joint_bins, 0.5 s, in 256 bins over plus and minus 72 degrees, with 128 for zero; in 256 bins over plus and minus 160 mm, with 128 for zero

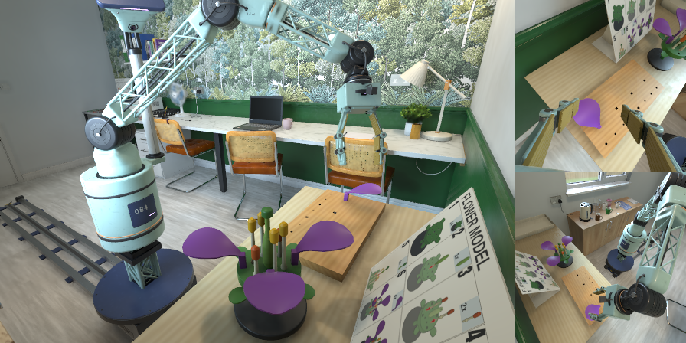R joints -27 48 69 -27 64 91, 953 310 200, 22 -35 -91, -79 -61 5, 105. Torso joints 31. Camera 1133 -546 493, -53 76 -37, 83 56 -4

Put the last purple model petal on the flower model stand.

126 136 126 126 120 127 153 128
